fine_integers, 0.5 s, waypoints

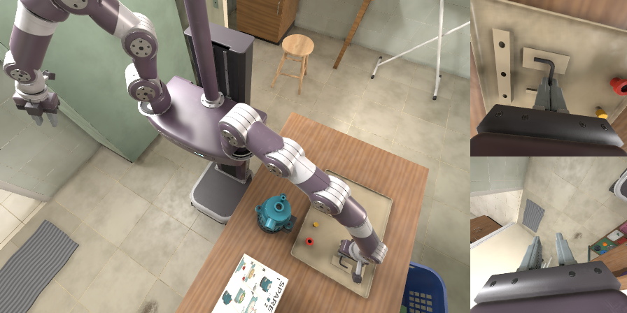R 326 -428 420, 31 -29 -90, -54 73 -42, 30. L 145 718 29, 0 0 -100, 0 -100 0, 6. Base. Camera 379 370 1004, -38 -24 -89, -49 87 -3
32574,-42822,42043,-9295,27239,-5662,3019,14523,71782,2870,-31378,3,-21,570,0,0,0

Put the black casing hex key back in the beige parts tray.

32577,-42807,42045,-9290,27239,-5655,3019,14555,71767,1979,-31372,-104,-88,0,16,24,-12
